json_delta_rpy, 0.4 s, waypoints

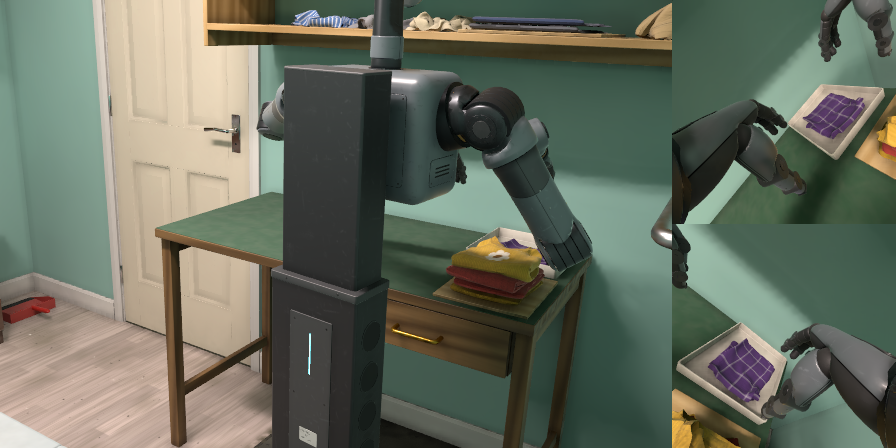R 566 -133 224, 19 2 -98, 97 12 20, 83, tips 17 -3 124, 28 97 125, 6 96 125, -17 96 121. L 526 90 221, 18 -5 -98, -93 30 -19, 83, tips 17 3 124, 28 -97 125, 6 -96 125, -17 -97 122. Base. Camera -1089 -742 637, 77 57 -29, 61 -79 3

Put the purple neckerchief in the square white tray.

{"right": {"position": {"x": -26.2, "y": 9.7, "z": 18.5}, "rotation": {"roll": -0.2, "pitch": 0.5, "yaw": -1.9}, "grip": 1.00, "thumb": {"thumb_x": -0.2, "thumb_y": -9.9, "thumb_z": -2.3}, "index": {"index_x": 1.3, "index_y": 9.2, "index_z": -2.1}, "middle": {"middle_x": 0.0, "middle_y": 11.0, "middle_z": -1.2}, "ring": {"ring_x": -1.3, "ring_y": 10.6, "ring_z": 0.1}}, "left": {"position": {"x": -34.7, "y": 31.3, "z": 19.5}, "rotation": {"roll": 0.2, "pitch": 0.5, "yaw": -1.7}, "grip": 1.00, "thumb": {"thumb_x": -0.1, "thumb_y": 9.7, "thumb_z": -2.4}, "index": {"index_x": 1.3, "index_y": -9.2, "index_z": -2.1}, "middle": {"middle_x": 0.0, "middle_y": -11.1, "middle_z": -0.9}, "ring": {"ring_x": -1.3, "ring_y": -10.7, "ring_z": -0.7}}, "base": {"forward": -0.1, "left": 0.0, "turn_left": 0.0}}
